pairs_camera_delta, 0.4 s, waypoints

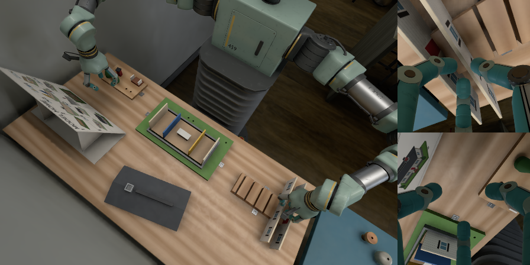R -387 -204 823, -11 44 89, 56 -71 42, 57, tips 0 -36 146, 31 18 146, -32 18 147. L 326 272 749, -12 43 89, -82 -55 16, 19, tips 0 18 147, 15 -9 146, -15 -9 146. Base. Camera 859, 11 -44 -89

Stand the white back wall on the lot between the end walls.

R: position x=+0 y=+0 z=+0 rotation rx=+0.0 ry=+0.1 rz=+0.0 grip=+1 thumb thumb_x=+0 thumb_y=-1 thumb_z=+0 index index_x=+0 index_y=+0 index_z=+0 middle middle_x=+0 middle_y=+0 middle_z=+0 | L: position x=-2 y=+11 z=+19 rotation rx=+0.0 ry=+0.1 rz=+0.0 grip=-1 thumb thumb_x=+0 thumb_y=-2 thumb_z=+0 index index_x=-1 index_y=+1 index_z=+0 middle middle_x=+1 middle_y=+1 middle_z=+0 | base forward=+0 left=+0 turn_left=+0.0
